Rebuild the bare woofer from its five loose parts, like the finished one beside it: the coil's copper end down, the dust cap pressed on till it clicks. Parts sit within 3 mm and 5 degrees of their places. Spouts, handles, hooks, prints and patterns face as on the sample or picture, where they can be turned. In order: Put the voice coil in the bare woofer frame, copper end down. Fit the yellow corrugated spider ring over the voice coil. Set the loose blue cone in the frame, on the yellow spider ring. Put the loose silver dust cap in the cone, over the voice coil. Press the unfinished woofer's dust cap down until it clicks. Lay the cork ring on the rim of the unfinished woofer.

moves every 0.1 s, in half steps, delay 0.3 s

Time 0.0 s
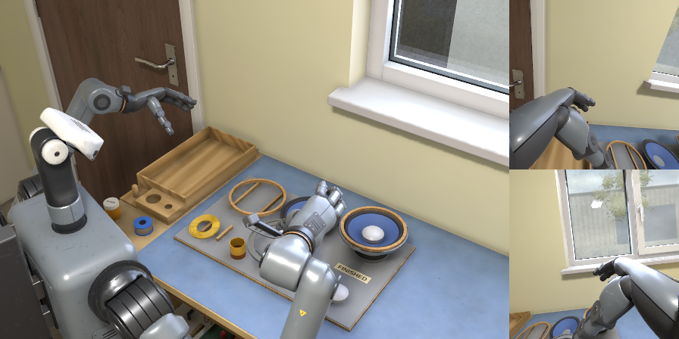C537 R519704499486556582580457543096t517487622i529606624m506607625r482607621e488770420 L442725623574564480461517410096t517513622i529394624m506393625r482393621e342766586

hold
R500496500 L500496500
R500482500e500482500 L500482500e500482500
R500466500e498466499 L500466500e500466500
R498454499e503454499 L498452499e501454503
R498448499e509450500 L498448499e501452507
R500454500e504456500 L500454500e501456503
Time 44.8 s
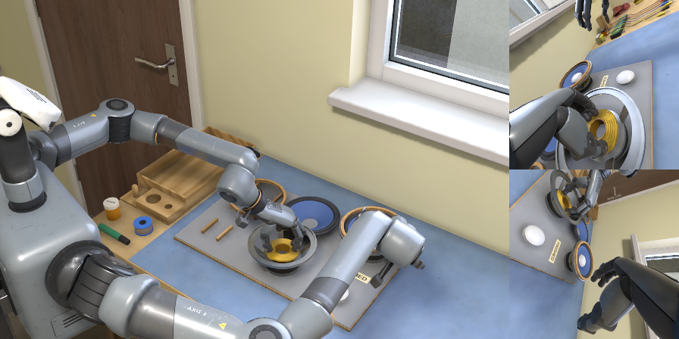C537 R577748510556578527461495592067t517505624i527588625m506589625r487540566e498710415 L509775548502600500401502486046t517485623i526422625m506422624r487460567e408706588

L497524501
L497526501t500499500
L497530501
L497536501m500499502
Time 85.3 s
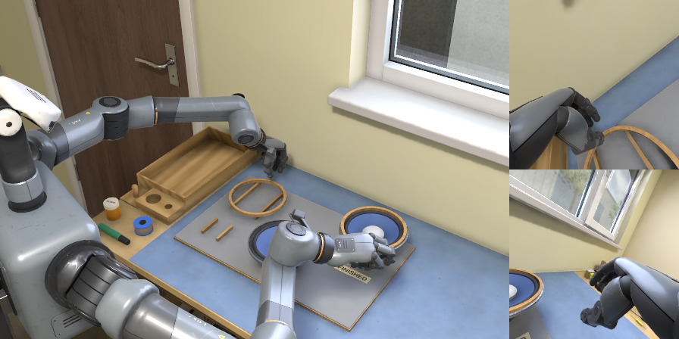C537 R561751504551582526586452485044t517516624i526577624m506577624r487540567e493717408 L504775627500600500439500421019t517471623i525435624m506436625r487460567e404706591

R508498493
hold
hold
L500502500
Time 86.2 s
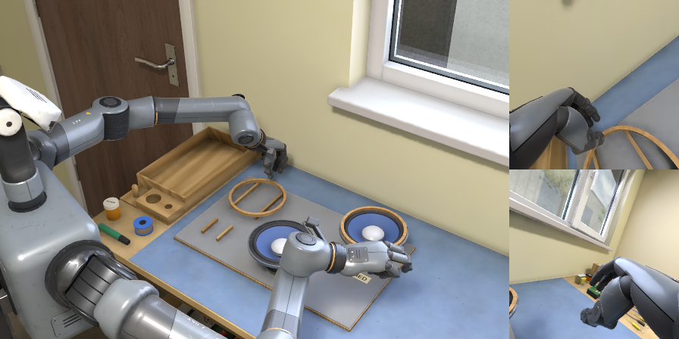C537 R566750500556579526583448479044t517516624i526577624m506577624r487540567e492717406 L504777627500600500439500421019t517471623i525435624m506436625r487460567e404707591

L500524500
L500520500
L498514499
L498508499
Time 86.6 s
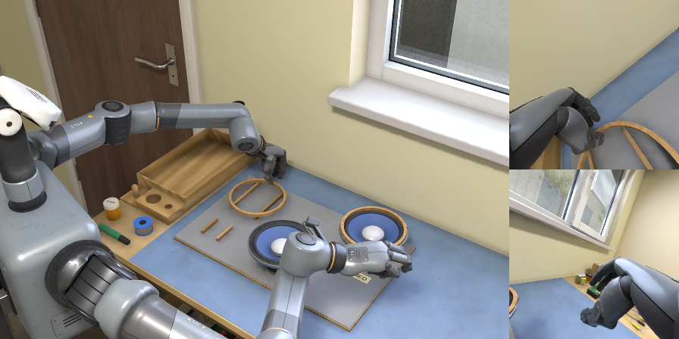C537 R566750500556579526583448479044t517516624i526577624m506577624r487540567e493717406 L504782627500600500438500422019t517471623i525435624m506436625r487460567e405709589

L500502500
hold
hold
hold
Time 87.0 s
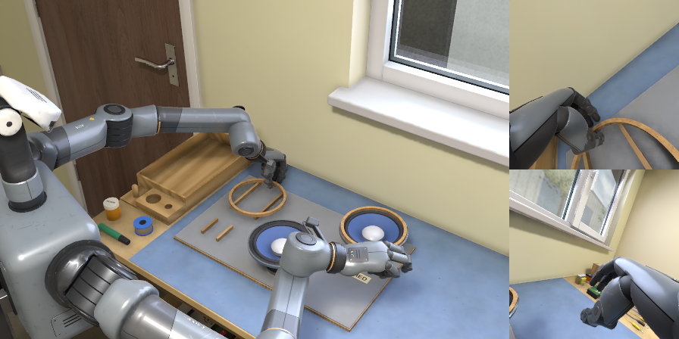C537 R566750500556579526583448479044t517516624i526577624m506577624r487540567e493717406 L504785627500600500438500422019t517471623i525435624m506436625r487460567e405710589

Lt500498500i500502500m500503500
Lt500496500i500504500m500505500
Lm500505500
Lt500496500i500504500m500505500
Lt500497500i500504500m500505500
Lt500497500i500504500m500505500
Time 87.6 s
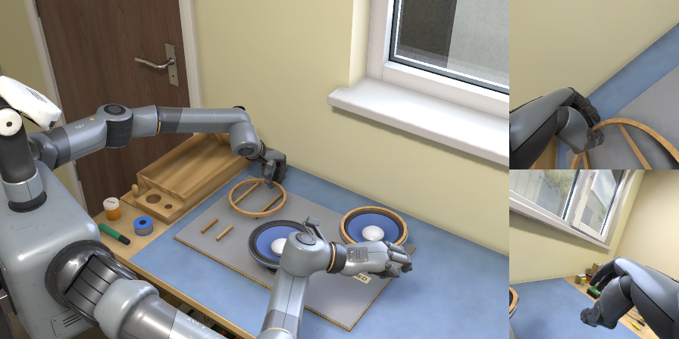C537 R566750500556579526583448479044t517516624i526577624m506577624r487540567e493717406 L504784627500600500438500422012t517468623i525438624m506440625r487460567e405710589

Lt500497500i500504500m500505500
Lt500497500i500504500m500505499
Lt500501500i500504500m500501499
Li500505500
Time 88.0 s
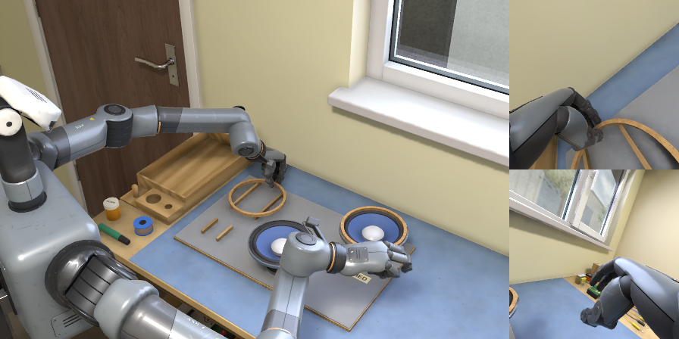C537 R566750500556579526583448479044t517516624i526577624m506577624r487540567e493717406 L504784627500600500438500422005t517465623i524442624m506444625r487460567e405710589

Lt500496499i500501499m500502499r500500499
Lt501491498i500501499m500504499r500500497
Lt501487496i500502498m500506498
Lt501489497r500500497
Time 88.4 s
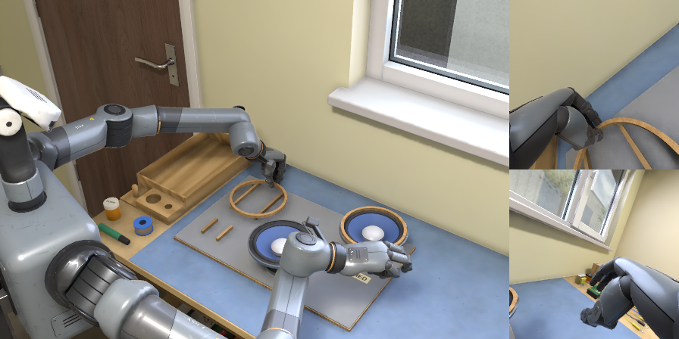C537 R566750500556579526583448479044t517516624i526577624m506577624r487540567e493717406 L504784627500600500438500422003t517466624i524446625m506446624r487460567e405710589

L500498500i500505498r500500497
L500490500i500506498r500500497
L500476500r500500497
L500452500
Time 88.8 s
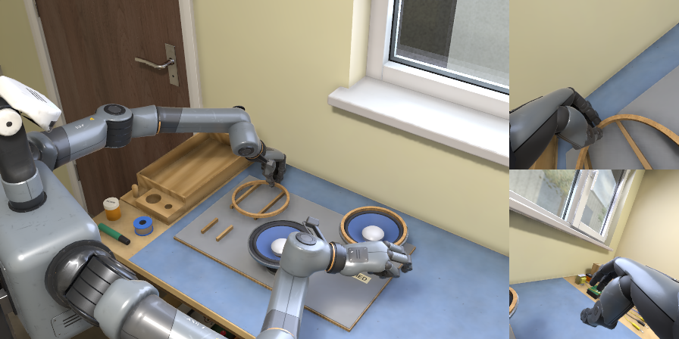C537 R566750500556579526583448479044t517516624i526577624m506577624r487540567e493717406 L504784627500600500438500421001t517463623i524444624m506447624r487460564e405710589

L499430497r500500497
L500418487500496500500
L501422471499492502500
L507446443499486502500r500499498
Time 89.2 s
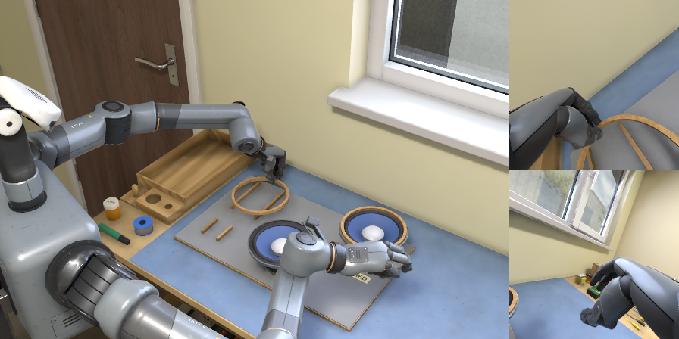C537 R566750500556579526583448479044t517516624i526577624m506577624r487540567e493717406 L504777627500600501438500421000t517463623i524445624m506448624r487460561e403705591

L510472415499478502500
L512490398500474500500
L512498394500474500500r500499499
L510500393499472502500
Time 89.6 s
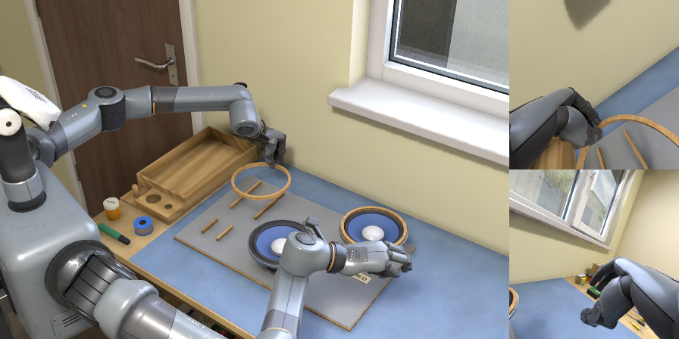C537 R566750500556579526583448479044t517516624i526577624m506577624r487540567e493717407 L505763618500600500445500417000t517463623i524445624m506448624r487459558e404698591

L510498393499472502500
L510500393499472502500
L511500395500474500500
L509500408500478500500
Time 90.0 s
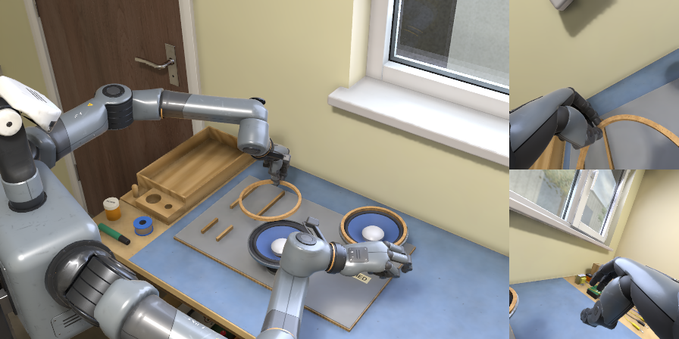C537 R566750500556579526583448479044t517516624i526577624m506577624r487540567e493717406 L507762595500600500463500407000t517463623i524445624m506448624r487458557e413696585

L507500425500480500500
L504500448499486502500
L503498468499492502500
L502500487
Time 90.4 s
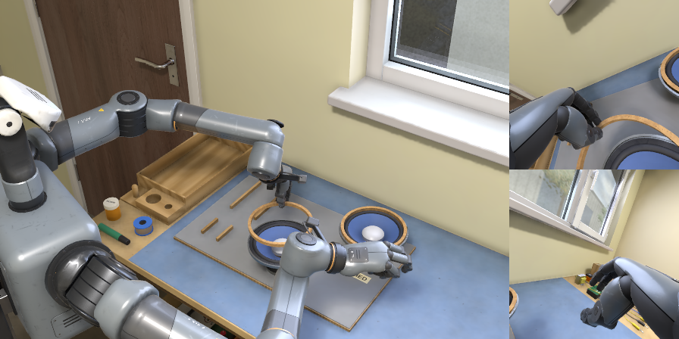C537 R566750500556579526583448479044t517516624i526577624m506577624r487540567e493717406 L510762574500600500481500402000t517463623i524445624m506448624r487458557e422696576

hold
L499500502
hold
L498500499
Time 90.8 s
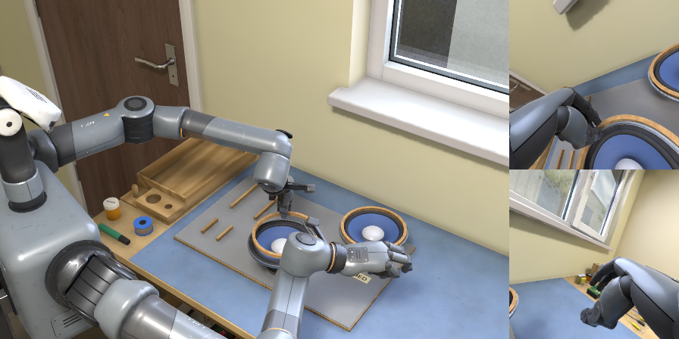C537 R566750500556579526583448479044t517516624i526577624m506577624r487540567e493717406 L510762568500600500487500401000t517463623i524445624m506448624r487458557e425696573

L494506499502500501500
L487512500506500501500
L487514503
L492514503502500501500
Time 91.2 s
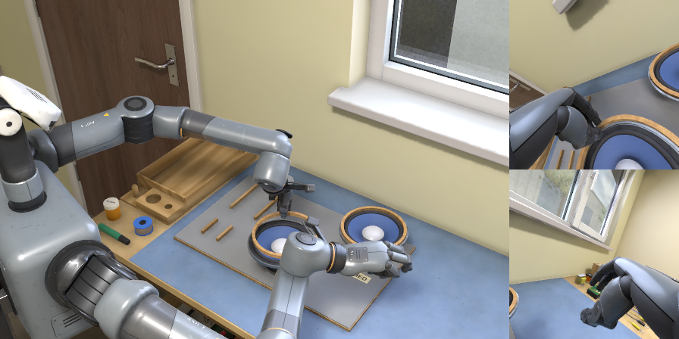C537 R566750500556579526583448479044t517516624i526577624m506577624r487540567e493717406 L510762568500600500487500401000t517463623i524445624m506448624r487458557e424696573

L497514501
L501512498
L500506500
hold
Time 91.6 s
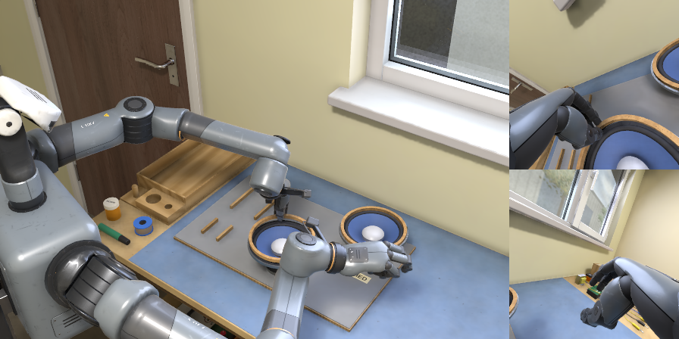C537 R566750500556579526583448479044t517516624i526577624m506577624r487540567e493717406 L508766568499600502487502401000t517463623i524445624m506448624r487458557e424697573

hold
hold
Lt500495499i500502500m500503499
Lt501500500i500501500m500501500
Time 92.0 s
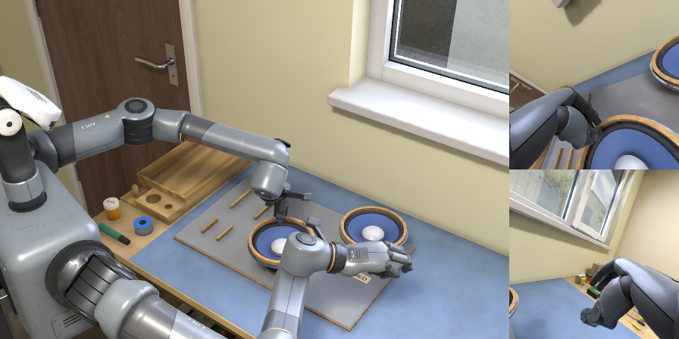C537 R566750500556579526583448479044t517516624i526577624m506577624r487540567e493717406 L508767568499600502487502401000t517463623i524445624m506448624r487458557e424698573

Lt500501500i500499500m500499500
Lt500501500i500498500m500498500
Lt500502500i500497500m500497500
Lt500502500i500497500m500497500
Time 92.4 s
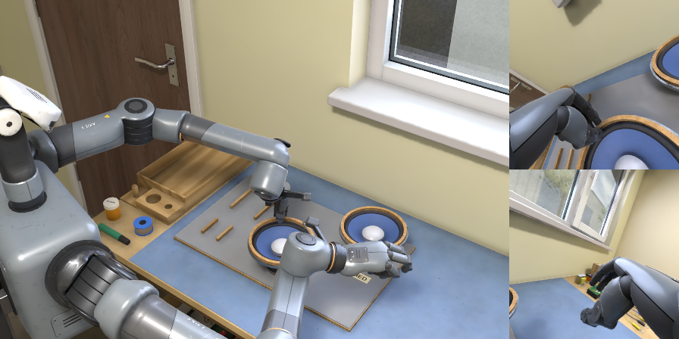C537 R566750500556579526583448479044t517516624i526577624m506577624r487540567e493717406 L508767568499600502487502401003t517465624i524444625m506447625r487458557e424698573

Lt500505500i500495500m500492500r500501504
Lt500503500r500502506
Lr500501508
hold
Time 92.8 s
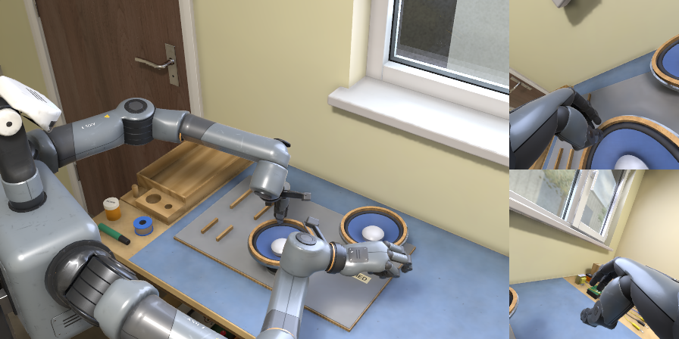C537 R566750500556579526583448479044t517516624i526577624m506577624r487540567e493717406 L508767568499600502487502401009t517467624i525441625m506443625r487458557e424698573

Lr500500504
L500498500
hold
Lr500500501
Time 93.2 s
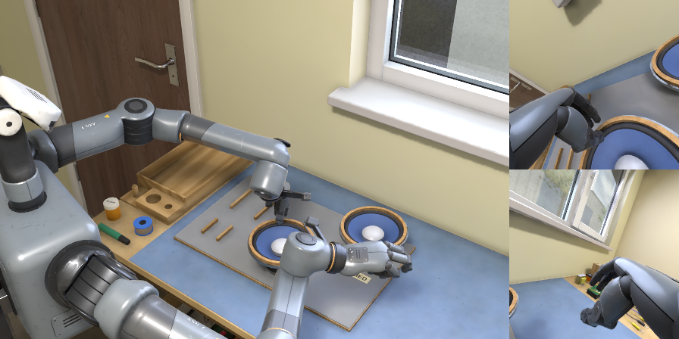C537 R566750500556579526583448479044t517516624i526577624m506577624r487540567e493717406 L508767568499600502487502401015t517469624i525438625m506438625r487460566e424698573

L500494500
L500484500e498498504
Re500498500 L498472499e498494504
L498460499
L492450498503500495500t500505500i501495500m500495500
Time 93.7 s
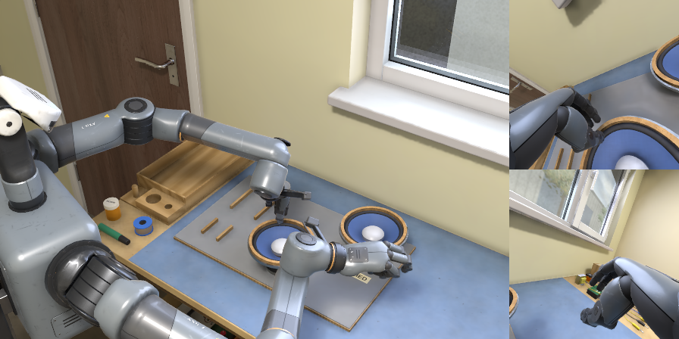C537 R566750500556579526583448479044t517516624i526577624m506577624r487540567e493717406 L508765568499600502487502401015t517469624i525438625m506438625r487460567e424697574

R498502499 L482444495506500485500t500510500i501489500m500489500
L473446495507500477500t500514500i501485500m500486500
L467458494509500473500i501489500
L465468493510500471500
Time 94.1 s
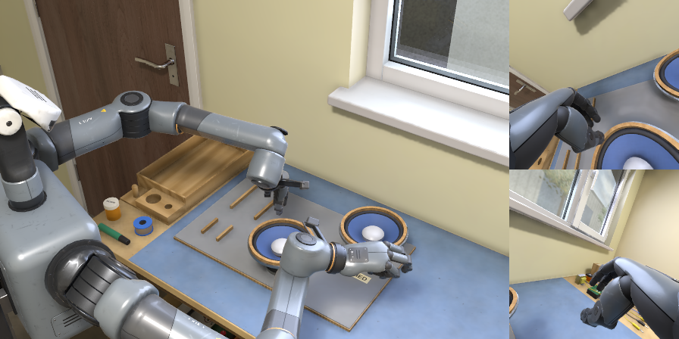C537 R566750500556579526583448479044t517516624i526577624m506577624r487540567e493717406 L506753567507600505487506401028t517475624i526431625m506431625r487460567e421692577

L466472492511500470500m500498500
L464472491509500469500
L464470491509500469500
L465470493511498470500
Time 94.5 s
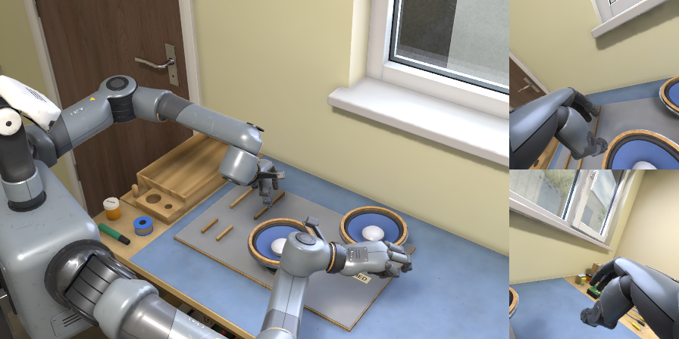C537 R566750500556579526583448479044t517516624i526577624m506577624r487540567e493717406 L500746566526596512489516402044t517484624i526423625m506423625r487460567e413687585

L465472493511498470500
L470476493509500473500
L478482495506500479500
L487490498505500487500e492488503
